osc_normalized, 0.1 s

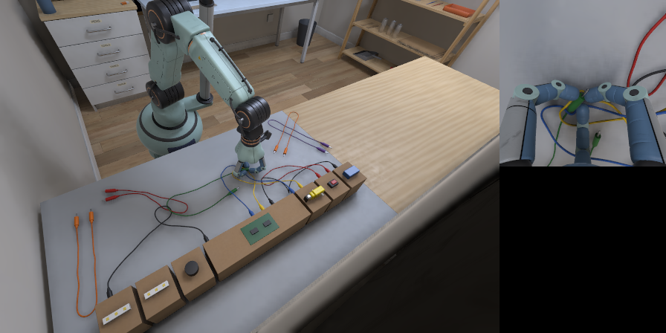R 485 104 -1, 1 0 -100, 97 -26 1, 13, tips 0 -14 132, 8 7 132, -17 10 131. Base. Camera 885 -189 636, -50 38 -78, 54 84 6

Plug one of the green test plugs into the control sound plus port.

[0.003, -0.001, 0.006, 0.000, 0.000, 0.000, 1.00, 0.000, 0.000, 0.000, 0.000, 0.000, 0.000, 0.000, 0.000, 0.000, 0.000, 0.000, 0.000]
